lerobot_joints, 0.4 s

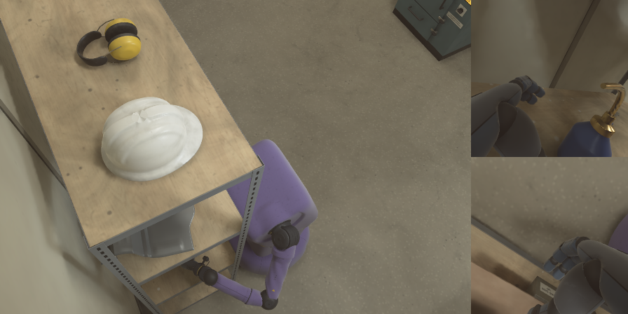R joints -7 -1 54 80 55 -56 110, 249 -509 335, 90 -5 -44, -43 13 -89, 49, tips 17 8 106, 26 73 106, 7 73 106. L joints 60 40 -49 109 79 -35 50, 582 44 745, -24 -88 -41, -96 26 -1, 83, tips 17 27 94, 26 -108 96, 7 -108 96. Torso joints 91. Camera 701 576 2762, -26 -38 -89, -88 48 5
{"right_j1.pos": -6.9, "right_j2.pos": -0.9, "right_j3.pos": 53.6, "right_j4.pos": 79.8, "right_j5.pos": 54.8, "right_j6.pos": -56.2, "right_j7.pos": 110.0, "right_grip.pos": 60, "right_thumb_x.pos": 16.7, "right_thumb_y.pos": 7.6, "right_thumb_z.pos": 105.7, "right_index_x.pos": 26.3, "right_index_y.pos": 72.6, "right_index_z.pos": 106.3, "right_middle_x.pos": 7.2, "right_middle_y.pos": 72.6, "right_middle_z.pos": 106.3, "left_j1.pos": 60.2, "left_j2.pos": 40.0, "left_j3.pos": -49.2, "left_j4.pos": 109.4, "left_j5.pos": 79.3, "left_j6.pos": -34.8, "left_j7.pos": 49.8, "left_grip.pos": 100, "left_thumb_x.pos": 16.9, "left_thumb_y.pos": 27.2, "left_thumb_z.pos": 94.0, "left_index_x.pos": 26.3, "left_index_y.pos": -108.3, "left_index_z.pos": 95.8, "left_middle_x.pos": 7.2, "left_middle_y.pos": -108.3, "left_middle_z.pos": 95.8, "t1.pos": 90.8}

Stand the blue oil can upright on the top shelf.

{"right_j1.pos": -6.9, "right_j2.pos": -0.9, "right_j3.pos": 53.6, "right_j4.pos": 80.0, "right_j5.pos": 54.8, "right_j6.pos": -56.3, "right_j7.pos": 110.1, "right_grip.pos": 60, "right_thumb_x.pos": 16.8, "right_thumb_y.pos": 7.3, "right_thumb_z.pos": 105.7, "right_index_x.pos": 26.3, "right_index_y.pos": 73.1, "right_index_z.pos": 105.7, "right_middle_x.pos": 7.2, "right_middle_y.pos": 73.1, "right_middle_z.pos": 105.7, "left_j1.pos": 59.4, "left_j2.pos": 31.6, "left_j3.pos": -53.9, "left_j4.pos": 108.0, "left_j5.pos": 65.8, "left_j6.pos": -33.6, "left_j7.pos": 57.9, "left_grip.pos": 100, "left_thumb_x.pos": 16.8, "left_thumb_y.pos": 26.9, "left_thumb_z.pos": 93.3, "left_index_x.pos": 26.3, "left_index_y.pos": -108.5, "left_index_z.pos": 95.7, "left_middle_x.pos": 7.2, "left_middle_y.pos": -108.5, "left_middle_z.pos": 95.7, "t1.pos": 90.1}
